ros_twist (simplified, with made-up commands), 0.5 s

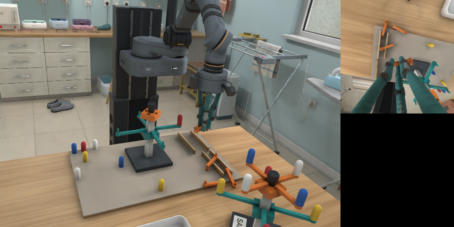R 583 32 1018, 0 0 -100, 82 -57 0, 18. Base. Camera 1320 -473 1467, -81 40 -43, 41 91 9

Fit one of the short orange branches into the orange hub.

twist: {linear: {x: -0.005, y: -0.198, z: 0.098}, angular: {x: 0.02, y: 0.00, z: 0.34}}
gripper: {position: 0.009}
cmd_vel: {linear: {x: 0.000, y: 0.000}, angular: {z: 0.000}}
